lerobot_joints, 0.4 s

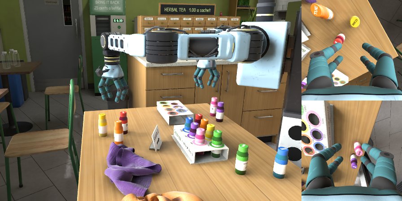R joints 91 38 -90 136 -88 91 47, 297 -80 151, -2 -1 -100, -63 -78 2, 46, tips 19 -31 131, 19 31 131, -19 31 131, -19 -31 131. L joints 91 49 -91 79 -90 90 28, 559 304 147, 0 1 -100, 100 -2 0, 46, tips 19 32 131, 19 -31 131, -19 -31 131, -19 31 131. Torso joints 659. Base. Camera -55 1094 436, 47 -83 -29, -87 -49 0
{"right_j1.pos": 91.1, "right_j2.pos": 38.4, "right_j3.pos": -89.5, "right_j4.pos": 136.3, "right_j5.pos": -88.1, "right_j6.pos": 90.5, "right_j7.pos": 46.9, "right_grip.pos": 41, "right_thumb_x.pos": 18.7, "right_thumb_y.pos": -31.1, "right_thumb_z.pos": 131.2, "right_index_x.pos": 18.6, "right_index_y.pos": 31.0, "right_index_z.pos": 131.1, "right_middle_x.pos": -18.6, "right_middle_y.pos": 31.0, "right_middle_z.pos": 131.1, "right_ring_x.pos": -18.6, "right_ring_y.pos": -30.9, "right_ring_z.pos": 131.4, "left_j1.pos": 91.2, "left_j2.pos": 49.5, "left_j3.pos": -90.8, "left_j4.pos": 78.8, "left_j5.pos": -89.7, "left_j6.pos": 90.2, "left_j7.pos": 28.4, "left_grip.pos": 41, "left_thumb_x.pos": 18.7, "left_thumb_y.pos": 31.5, "left_thumb_z.pos": 131.3, "left_index_x.pos": 18.6, "left_index_y.pos": -30.6, "left_index_z.pos": 131.1, "left_middle_x.pos": -18.6, "left_middle_y.pos": -30.8, "left_middle_z.pos": 131.3, "left_ring_x.pos": -18.6, "left_ring_y.pos": 30.7, "left_ring_z.pos": 131.0, "t1.pos": 659.4, "forward.pos": 0.0, "left.pos": 0.0, "turn_left.pos": 0.0}

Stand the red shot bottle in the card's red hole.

{"right_j1.pos": 90.8, "right_j2.pos": 38.4, "right_j3.pos": -89.8, "right_j4.pos": 134.8, "right_j5.pos": -88.2, "right_j6.pos": 90.4, "right_j7.pos": 45.4, "right_grip.pos": 41, "right_thumb_x.pos": 18.7, "right_thumb_y.pos": -30.7, "right_thumb_z.pos": 131.2, "right_index_x.pos": 18.6, "right_index_y.pos": 31.1, "right_index_z.pos": 131.4, "right_middle_x.pos": -18.6, "right_middle_y.pos": 31.1, "right_middle_z.pos": 131.4, "right_ring_x.pos": -18.6, "right_ring_y.pos": -30.8, "right_ring_z.pos": 131.5, "left_j1.pos": 90.8, "left_j2.pos": 47.9, "left_j3.pos": -90.9, "left_j4.pos": 76.0, "left_j5.pos": -89.6, "left_j6.pos": 90.0, "left_j7.pos": 27.2, "left_grip.pos": 41, "left_thumb_x.pos": 18.7, "left_thumb_y.pos": 30.7, "left_thumb_z.pos": 131.2, "left_index_x.pos": 18.6, "left_index_y.pos": -31.6, "left_index_z.pos": 131.3, "left_middle_x.pos": -18.6, "left_middle_y.pos": -31.2, "left_middle_z.pos": 131.3, "left_ring_x.pos": -18.6, "left_ring_y.pos": 31.9, "left_ring_z.pos": 131.2, "t1.pos": 659.5, "forward.pos": -46.0, "left.pos": -1.0, "turn_left.pos": 0.2}
